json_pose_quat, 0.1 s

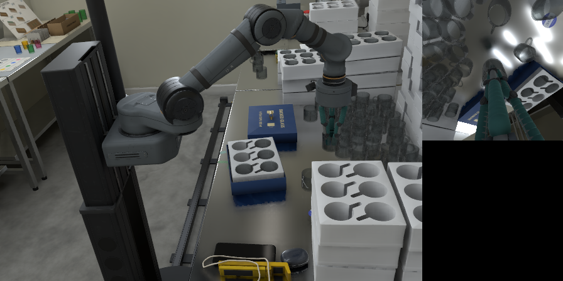R 615 82 112, 0 0 -100, -16 -99 0, 18. Base. Camera 376 -1042 796, -11 86 -50, 99 6 -11
{"arm": {"position": [0.615, 0.082, 0.112], "rotation": [0.001, -0.997, 0.078, -0.002], "gripper": 0.018}, "base": [0.000, 0.000, 0.000]}

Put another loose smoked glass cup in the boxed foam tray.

{"arm": {"position": [0.576, 0.083, 0.112], "rotation": [0.000, -0.988, 0.156, 0.004], "gripper": 0.023}}
